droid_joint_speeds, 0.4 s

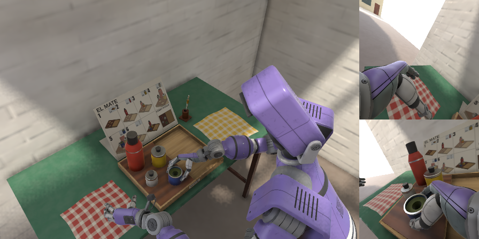R joints 29 31 -30 110 27 -37 68, 493 -47 73, 18 77 -61, 98 -21 2, 61, tips 16 13 125, 21 90 127, 4 87 126, -13 85 122. L joints 42 47 -29 107 11 -43 115, 607 223 172, 61 -62 -50, -71 -70 1, 95, tips 15 8 124, 21 -102 126, 4 -102 126, -12 -102 122. Torso joints 464. Base. Camera 166 655 1154, 29 -67 -68, -91 -40 0

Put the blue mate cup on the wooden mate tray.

[0.00, 0.00, 0.00, 0.00, 0.00, 0.00, 0.00, 0.24, 0.000, -0.028, 0.000, 0.000, 0.019, -0.002, 0.000, 0.024, 0.000, 0.000, 0.022, 0.000, 0.00, 0.00, 0.00, 0.00, 0.00, 0.00, 0.00, 0.01, 0.000, 0.000, 0.000, 0.000, 0.000, 0.000, 0.000, 0.000, 0.000, 0.000, 0.000, 0.000, 0.000, 0.000, 0.000, 0.000]
